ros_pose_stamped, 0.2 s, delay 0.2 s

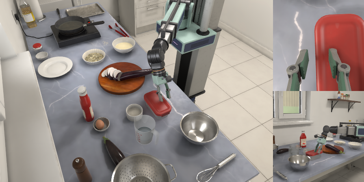R 472 512 85, 0 49 -87, 100 1 0, 36. Camera 953 1157 922, -31 -64 -71, -89 45 -2
pose: {position: {x: 0.4722, y: 0.5124, z: 0.0847}, orientation: {x: -0.682, y: -0.686, z: -0.180, w: 0.179}}
gripper: {position: 0.0359}

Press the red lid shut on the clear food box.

pose: {position: {x: 0.4792, y: 0.5124, z: 0.0942}, orientation: {x: -0.682, y: -0.686, z: -0.180, w: 0.179}}
